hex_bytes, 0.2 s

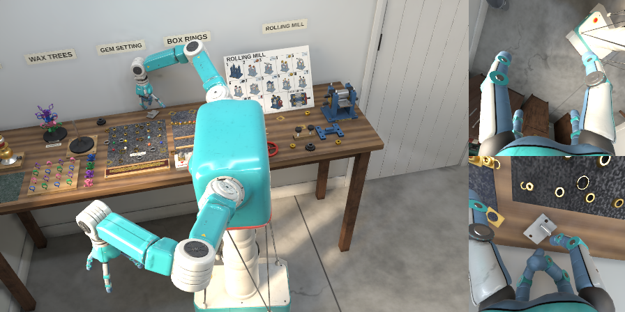R -490 1186 1721, 0 100 -1, -90 0 43, 70, tips 0 -101 104, 15 0 123, 0 -17 79, -15 0 123. L -395 1025 685, -1 100 0, -1 0 100, 126, tips 0 73 123, 73 0 123, 0 -73 123, -73 0 123. Base. Camera 1252, -3 67 74, 100 5 0

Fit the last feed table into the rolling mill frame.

80B7F9851800800800731800800800800800800800800800800800800800800800800800800000800800800800800800800800800800800800800800800
